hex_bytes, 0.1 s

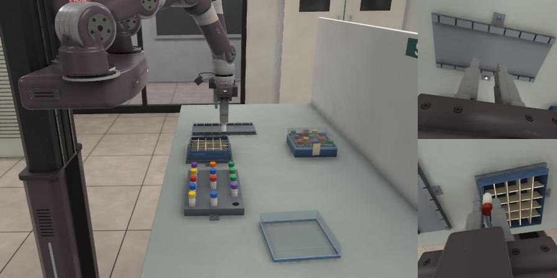R 48 394 1246, 0 100 0, 0 0 -100, 16. L 43 404 1452, -1 100 0, 100 1 0, 26. Base. Camera 510, -1 35 93, 100 1 0

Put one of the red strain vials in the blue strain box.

8008008008087F97F1FFF800800800800800800B92800800800
